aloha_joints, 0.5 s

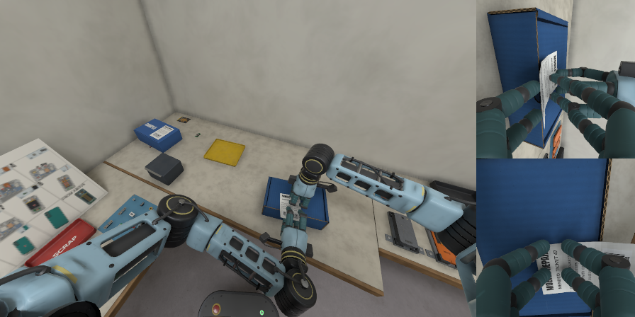R joints 62 51 -75 107 71 -88 -111, 447 -200 88, 1 0 -100, -97 26 -1, 11, tips 18 -14 131, 19 14 131, -19 14 131, -19 -13 131. L joints 55 -10 -113 97 -14 -98 -77, 368 -165 110, 91 -24 -34, 33 -8 94, 31, tips 19 23 131, 19 -24 132, -19 -23 131, -19 23 131. Torso joints 722. Base. Head 3 46. Camera 132 3 623, 70 4 -72, 5 -100 0
[0.967, -0.173, -1.968, 1.697, -0.248, -1.718, -1.341, 0.27, 0.019, 0.023, 0.131, 0.019, -0.024, 0.132, -0.019, -0.023, 0.131, -0.019, 0.023, 0.131, 1.085, 0.885, -1.305, 1.872, 1.241, -1.541, -1.930, 0.10, 0.018, -0.014, 0.131, 0.019, 0.014, 0.131, -0.019, 0.014, 0.131, -0.019, -0.013, 0.131, 0.722, 0.000, 0.000, 0.000, 0.052, 0.800]

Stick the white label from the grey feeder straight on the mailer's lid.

[0.971, -0.169, -1.965, 1.703, -0.246, -1.718, -1.343, 0.27, 0.019, 0.023, 0.131, 0.019, -0.023, 0.131, -0.019, -0.024, 0.131, -0.019, 0.023, 0.131, 1.078, 0.881, -1.310, 1.862, 1.242, -1.536, -1.936, 0.11, 0.018, -0.014, 0.131, 0.019, 0.014, 0.131, -0.019, 0.014, 0.131, -0.019, -0.014, 0.131, 0.721, 0.000, 0.000, 0.000, 0.055, 0.802]
